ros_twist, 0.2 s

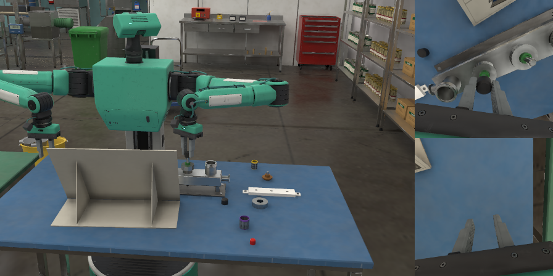R 422 -272 971, 0 1 -100, 0 -100 -1, 33. L 402 280 996, 1 0 -100, -58 -81 -1, 25. Base. Camera 1963 462 1634, -94 -7 -34, -8 100 2

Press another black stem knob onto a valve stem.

right_twist: {linear: {x: 0.000, y: 0.000, z: 0.000}, angular: {x: 0.00, y: 0.00, z: 0.00}}
right_gripper: {position: 0.033}
left_twist: {linear: {x: 0.000, y: -0.002, z: -0.042}, angular: {x: 0.00, y: 0.00, z: 0.00}}
left_gripper: {position: 0.010}
cmd_vel: {linear: {x: 0.000, y: 0.000}, angular: {z: 0.00}}
